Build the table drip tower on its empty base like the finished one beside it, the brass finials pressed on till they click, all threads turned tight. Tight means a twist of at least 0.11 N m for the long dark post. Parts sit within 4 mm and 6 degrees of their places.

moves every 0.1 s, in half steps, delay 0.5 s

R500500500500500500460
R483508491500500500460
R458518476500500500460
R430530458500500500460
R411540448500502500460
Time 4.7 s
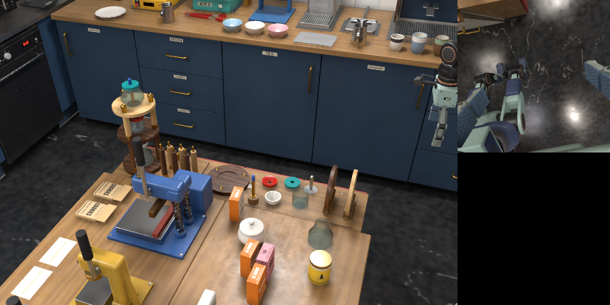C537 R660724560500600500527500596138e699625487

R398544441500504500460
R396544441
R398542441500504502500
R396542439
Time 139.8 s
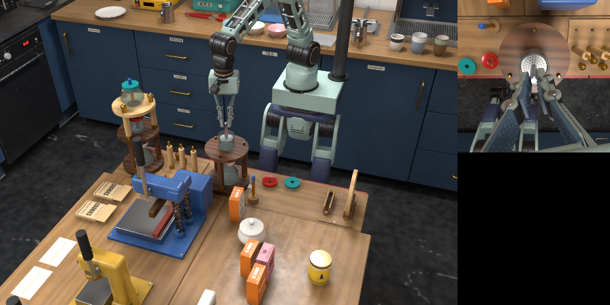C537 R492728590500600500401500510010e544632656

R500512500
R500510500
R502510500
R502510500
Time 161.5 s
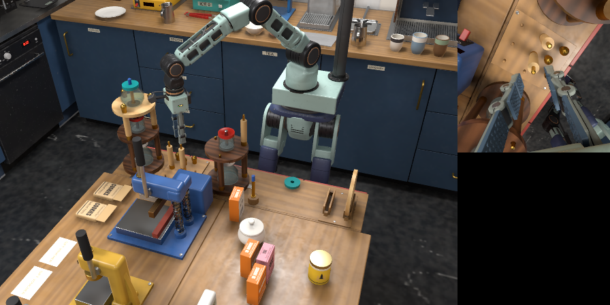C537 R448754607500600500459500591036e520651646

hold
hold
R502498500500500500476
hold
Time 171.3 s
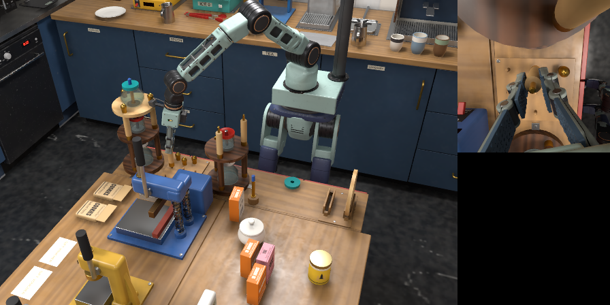C537 R437767611482598502510500599020e520655641

R611422482
R609436482
R587468484
R563494488
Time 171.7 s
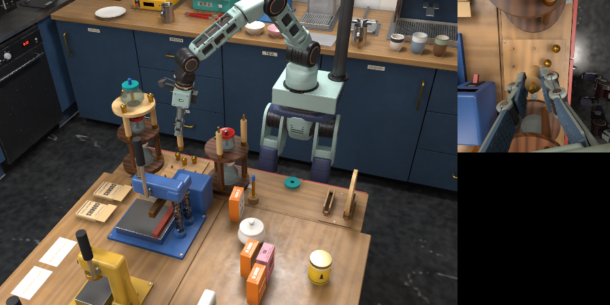C537 R450744608481598501510501599020e534641646

R532506493
hold
R500502500
hold
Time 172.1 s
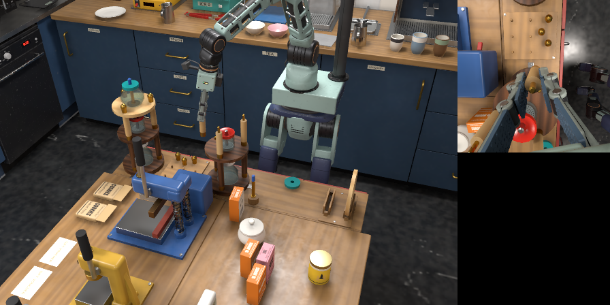C537 R473727604481598501510501599020e551631656

hold
R502504500
R502508500
R500510500
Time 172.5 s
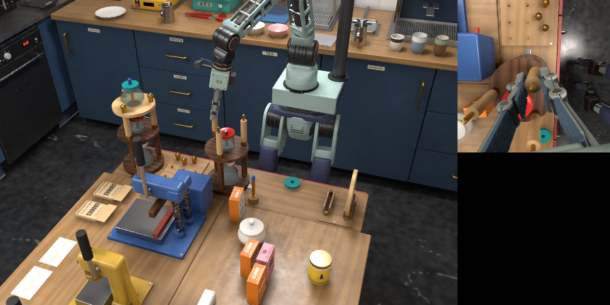C537 R482727603482598502510500599020e555629658

R500510500
R500510500
R500510500
R500510500
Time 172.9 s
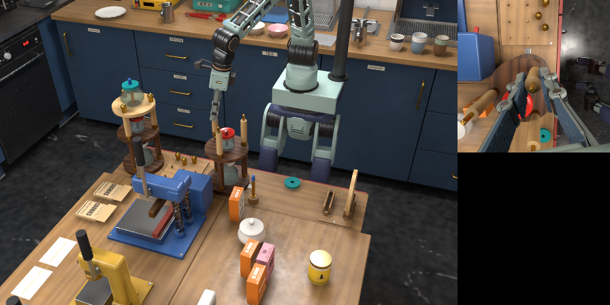C537 R482728603482598502510500599020e554629658

R500510500
R500510500
R500510500
hold
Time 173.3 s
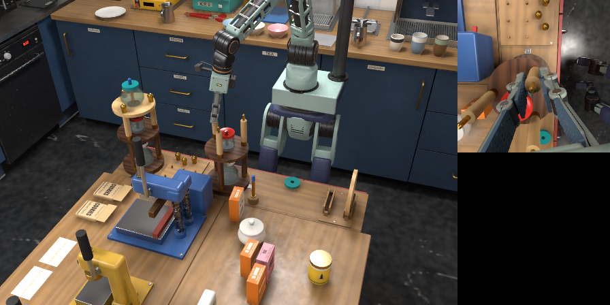C537 R482730602482598502510500599020e554629657

R500500500
hold
hold
hold
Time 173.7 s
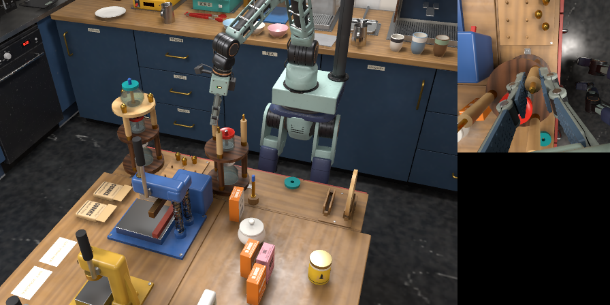C537 R482732602482598502510500599020e554630656

hold
hold
R500500500500500500513
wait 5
R500470500
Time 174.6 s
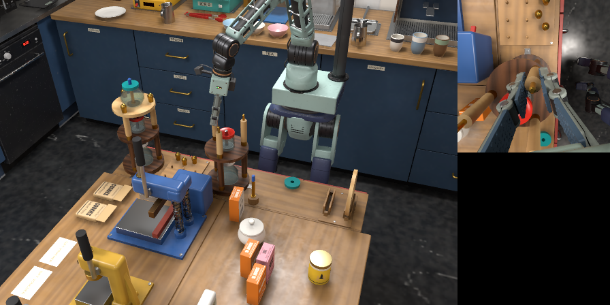C537 R482732602482598502510500599021e554630656

R500438500
R502420500
R504422498
R521442490502496500500
R544466480502492500505
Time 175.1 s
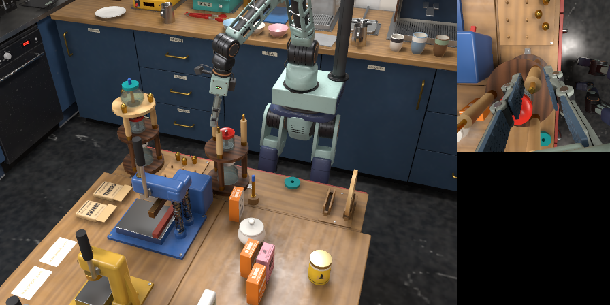C537 R482732602482598502510500599033e554630656

R577484463500486498500
R600498453500480496500
R612508448502472496500
R610514450502468496500
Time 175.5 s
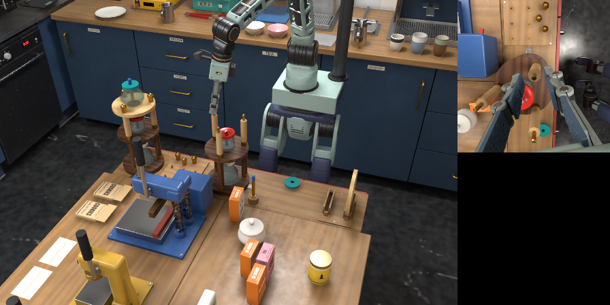C537 R482717602482598501510500599033e556628661

R608520450499464494500
R610522450499460494500
R612524448501456494500
R610526448503456492500
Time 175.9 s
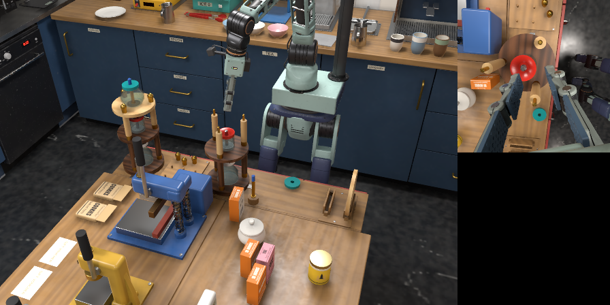C537 R500713594484599500497500600038e562626664

R610530448503454492500
R610532450503454494500
R608532450501454494500
R606532450503456494500
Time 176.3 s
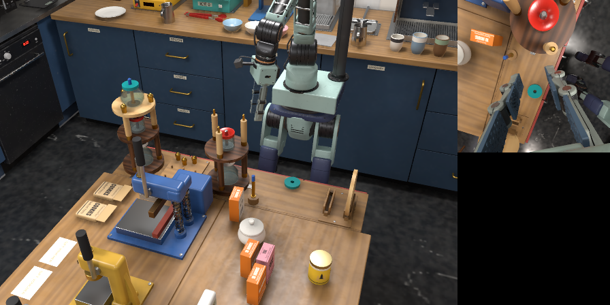C537 R521716584487599497473500596038e564626664

R604534450503458494500
R608538450504460496500
R606538452504462496500
R606540452502466496500
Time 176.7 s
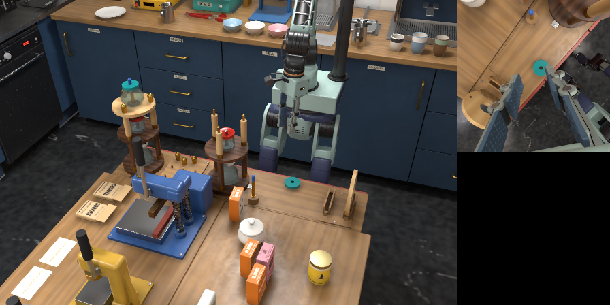C537 R545722572492600496442499581038e567628657

R602544453502472496500
R594544455502478498500
R575542465500484498500
R550536475500490498500
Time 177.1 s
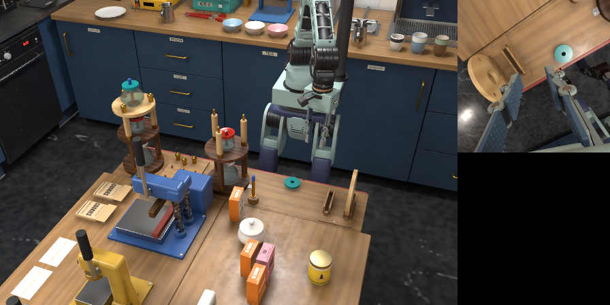C537 R568730561497600498419499559038e571633646

R523520490
R506506495
hold
hold
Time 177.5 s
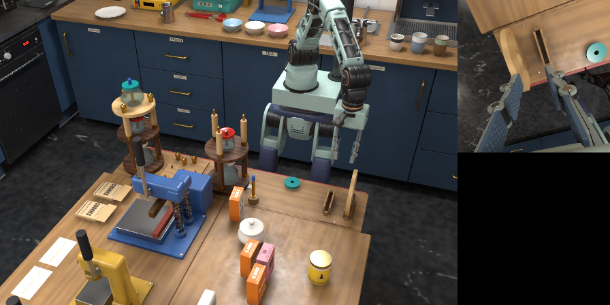C537 R590739551499600500408499539038e577642633

R500520500
R500538500
R500550500
R500550500
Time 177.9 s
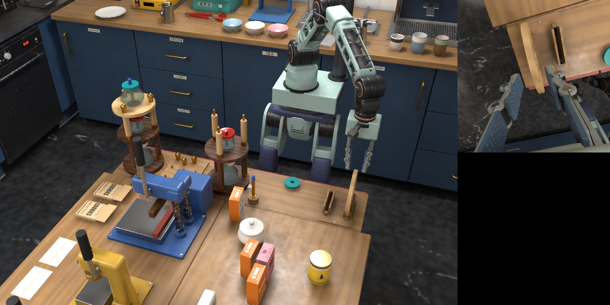C537 R597744547500600500406499535038e580646628

R498548502
R498538500
R500522500498500500500
hold
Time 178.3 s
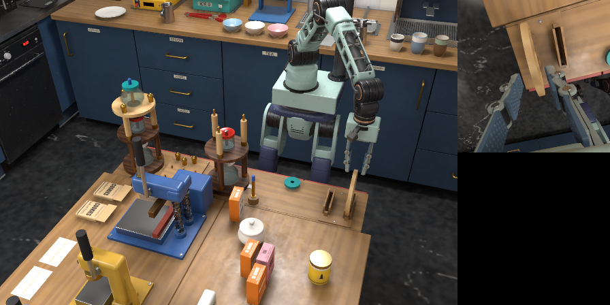C537 R597748547500600500406500535038e580647627

hold
R500500500500500500462
hold
R500500500
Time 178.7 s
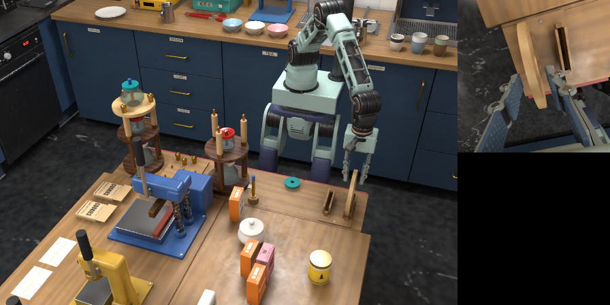C537 R597758547500600500406500535038e580650624

hold
hold
hold
hold
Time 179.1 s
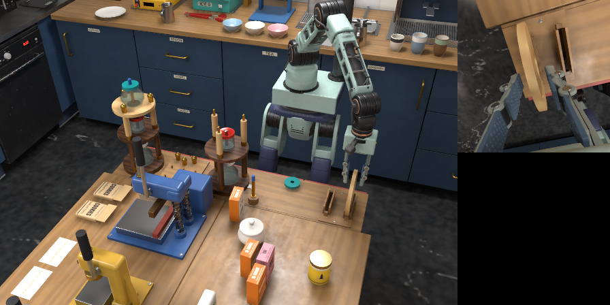C537 R597759547500600499406500535037e580650624

hold
R500460500
R496420500500500502500
R481400508505500512500
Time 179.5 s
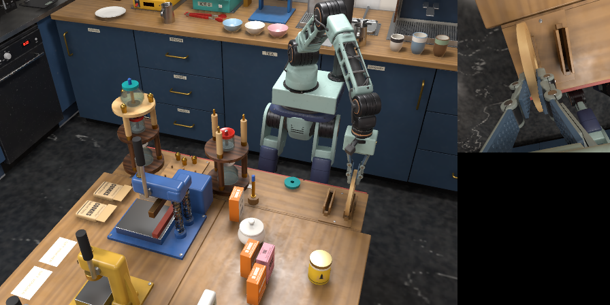C537 R597759547500600499406500535011e580650624

R459400518510500525500
R434408526516500541500
R413418534519500552500
R401430539522500562500
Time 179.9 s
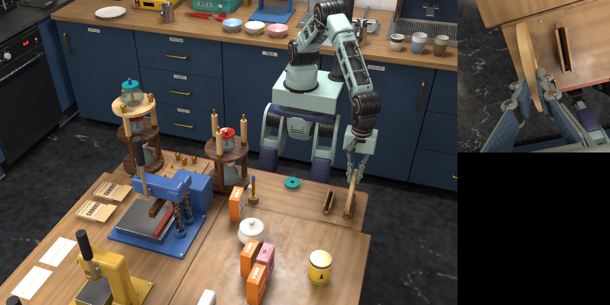C537 R597756547500600500406500535011e580649625

R395438542526500568500
R391448542527500574500
R387452542527500576500
R388458544529500576500
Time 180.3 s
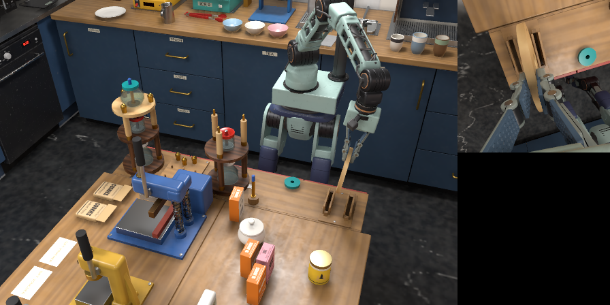C537 R589735551483598506408482535011e583645630

R386462547527502574500
R384468545524500568500
R384474545524500560500
R384486547518500549500
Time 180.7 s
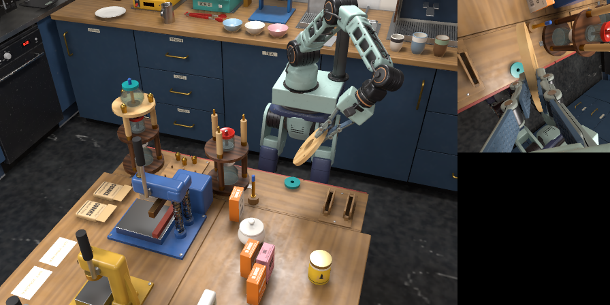C537 R567721560440577522428436527011e590649628

R384496545514500539500
R386512545508500523500
R395526542505500510500
R427538531
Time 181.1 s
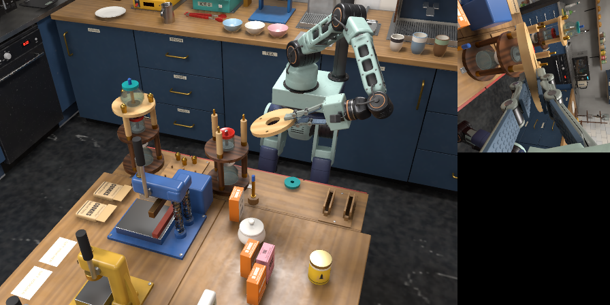C537 R543713570411531533472405512011e596654625

R455542518
R483528508
R494510503
hold
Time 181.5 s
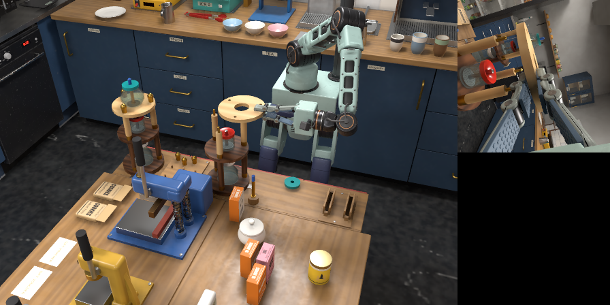C537 R518712580406501535500400501011e594656622

R500500500
R500502500
R500504500
R500508500
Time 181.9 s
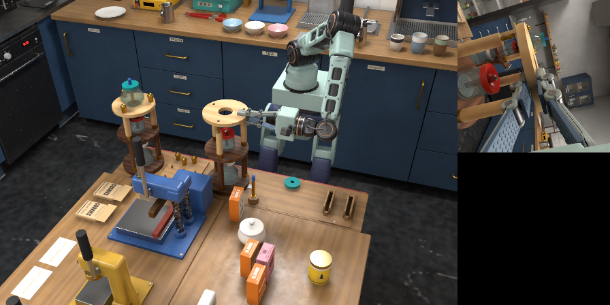C537 R507719584406499535501400500011e591658620

R500510500
R500510500500500502500
R500508500
R500508500
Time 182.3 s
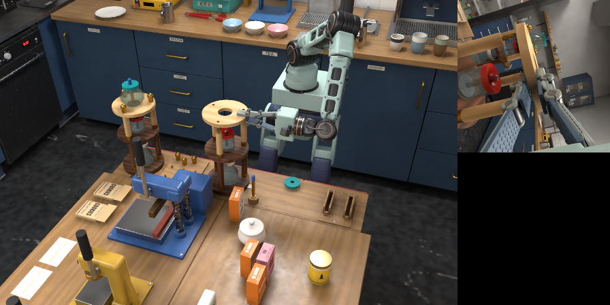C537 R507719584406500535500400500011e590658620

R500510502
R500510502
R500510500
R500510500
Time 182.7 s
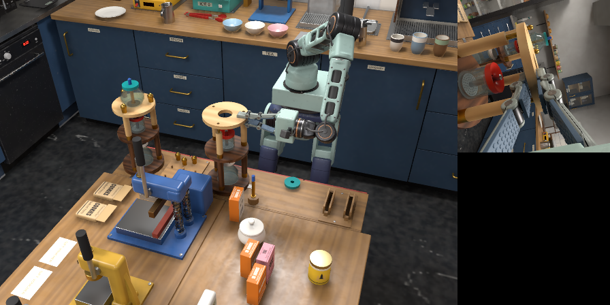C537 R507721584406499535501400500011e591660618

R500508500
R500508500
R500510500
R500510500
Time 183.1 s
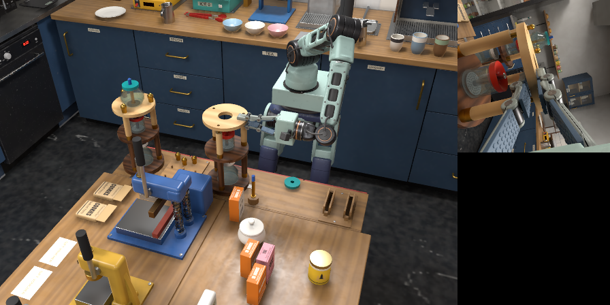C537 R507724584406499535501400500011e591661618

R500510500
R500508500
hold
R500500500
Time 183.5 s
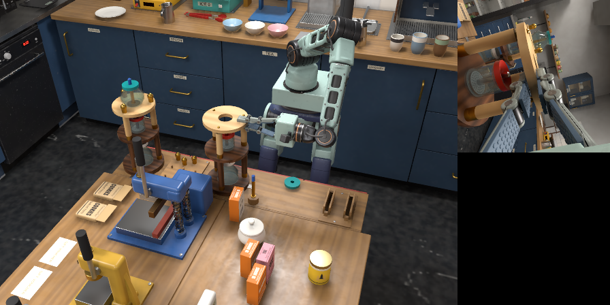C537 R507726584406499535501400500011e591662617

hold
hold
hold
hold
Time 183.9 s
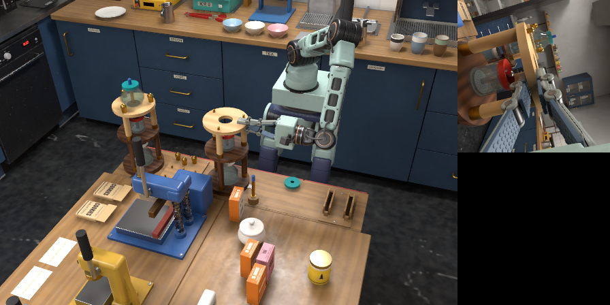C537 R507727584406499535501400500011e591664616

hold
R500500500500500500519
hold
hold
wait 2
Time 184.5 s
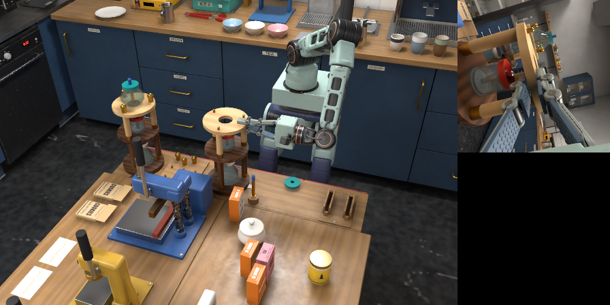C537 R507727584406499535501400500011e591664616

hold
hold
hold
R539500486
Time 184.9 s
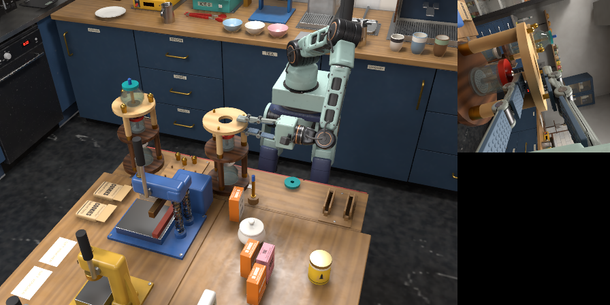C537 R507727584406499535501400500030e591664616

R576500475500500498500
R576496493495502494500
R545492526491506487508
R510488569479510470500
R491486597468514455500
R470492607460520441500e427368625
R455500601456522434500e411382643
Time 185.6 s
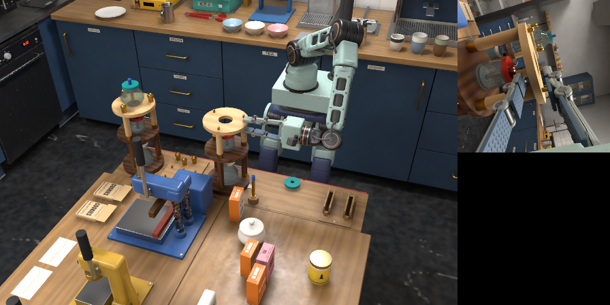C537 R515727581406500535500400500030e594664616

R440510594449526424500e398400660
R426518587444528419500
R414528570447526421500
R406534553449524426500
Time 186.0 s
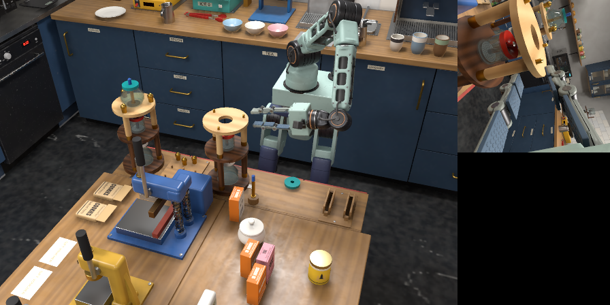C537 R520725594411524539480403516038e590647629

R403544533456520438500
R397552517461516451500
R398562503475510470500
R403570495489504487500
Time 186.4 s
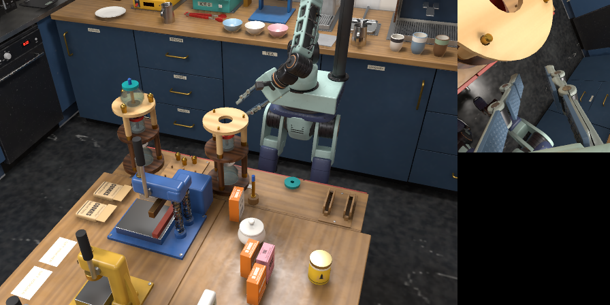C537 R507728615447579532442439554038e570626662

R414582486
R424590479
R438596476
R452600476
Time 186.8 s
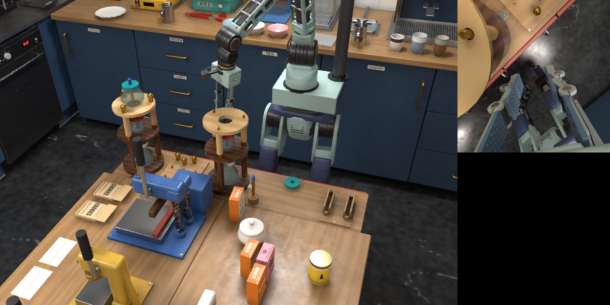C537 R486737623494600505435492576038e556627663

R470590483
R487572489
R501540492
R504514496
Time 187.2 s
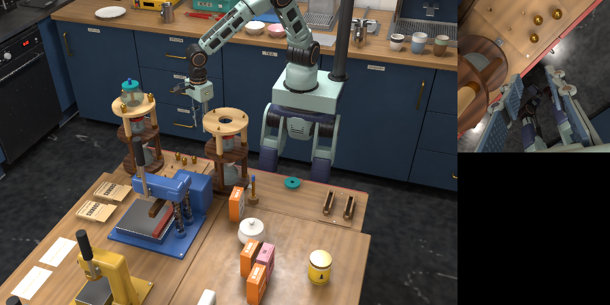C537 R466753622500600500437500578038e537639648

hold
hold
R500500500
hold
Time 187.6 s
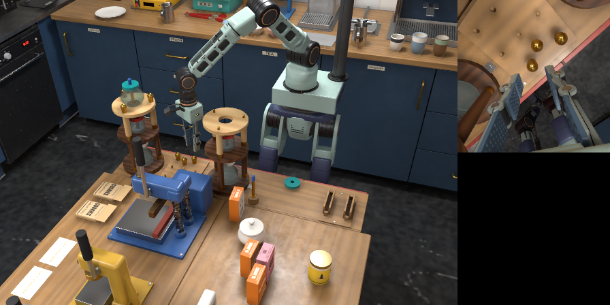C537 R458772618500600500437500577038e525651640

R500510500
R500534500
R500554500
R500558500
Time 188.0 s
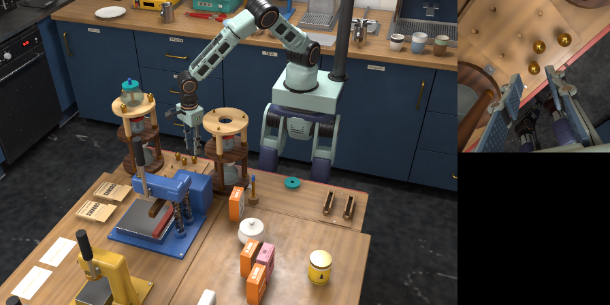C537 R458774618499600500436499577038e525651640

R500544500
R500522500
hold
hold
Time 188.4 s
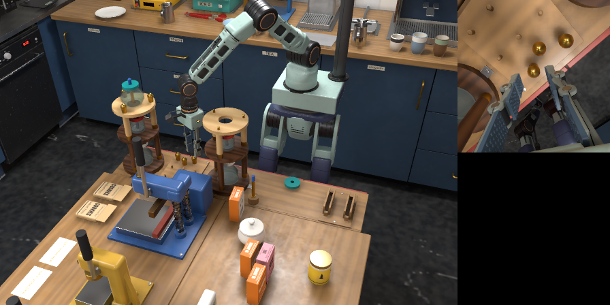C537 R458779618499600500436499577038e524653639

R500500500500500500462
hold
hold
hold
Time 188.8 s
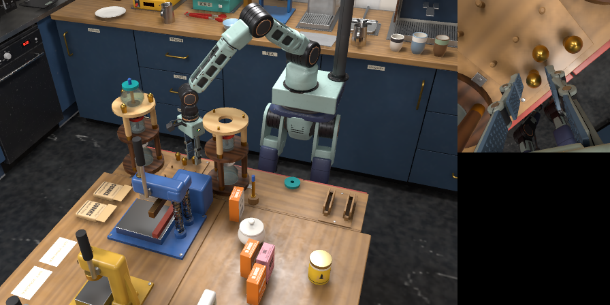C537 R458787618499600500436499577038e520658637

hold
hold
hold
hold
R500488500
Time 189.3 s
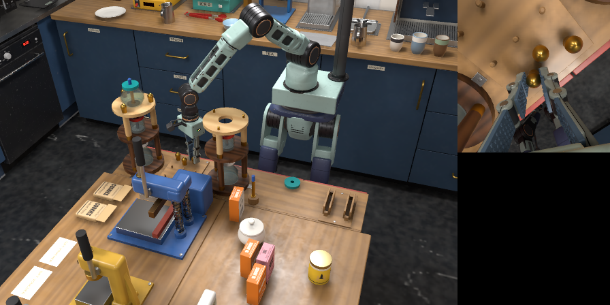C537 R458787618499600500436499577020e520658637

R500472500
R502438502
R506406503e540454518
R512386505
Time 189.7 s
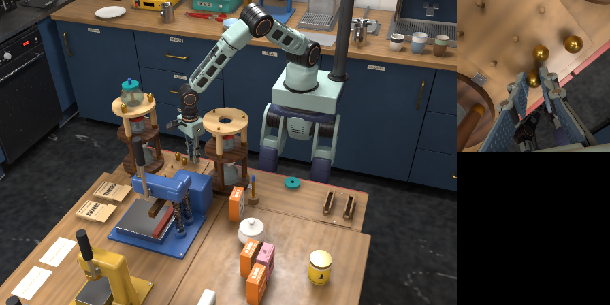C537 R458787618499600500436499577020e520658637

R520382504
R527382506
R533384509
R543386508
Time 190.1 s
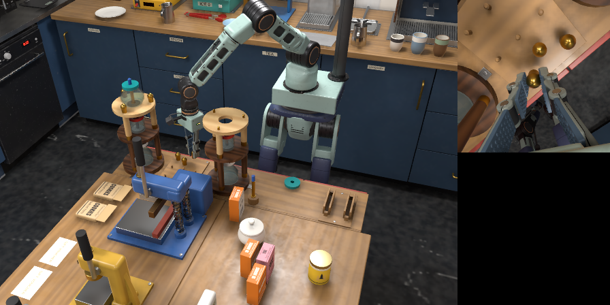C537 R458774618499600500436499577020e526651640

R553390505
R562394500
R570402496
R581408485
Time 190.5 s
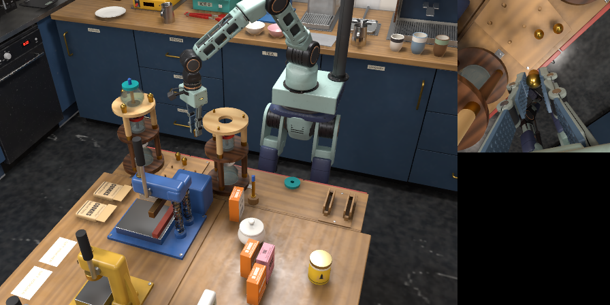C537 R463751619499600500436500577020e535641646

R588420472
R592438453
R590456433
R581476416
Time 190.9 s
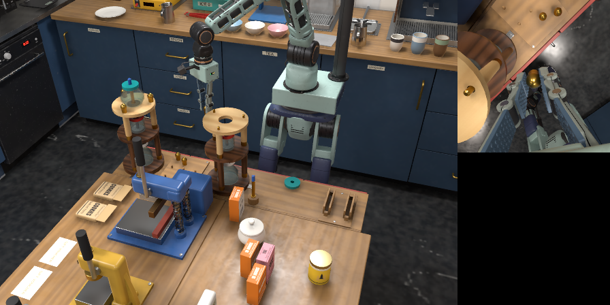C537 R475728620499600499437500577020e548631658

R566496410
R545514422
R525522443
R509516471
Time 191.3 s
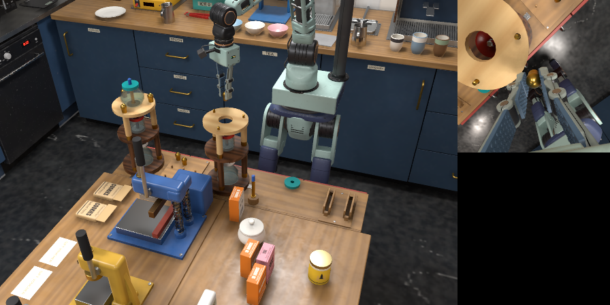C537 R494712612499600500437500577020e559625669

hold
hold
hold
R500504500
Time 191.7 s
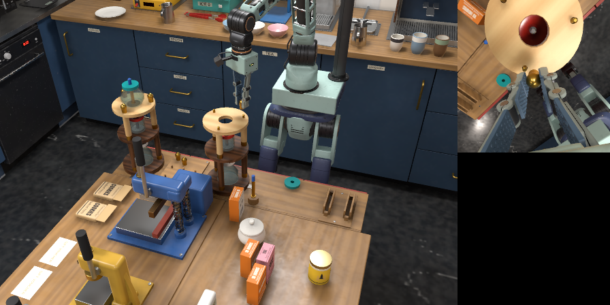C537 R507712595500600501437499577020e561626663

R500508500498500502500
R500512500
R500512500
R500514500
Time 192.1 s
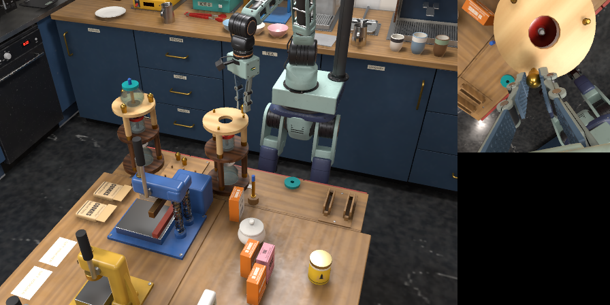C537 R507713593500600500437500577020e560627661

R500516500
R500516500
R500516500
R500516500
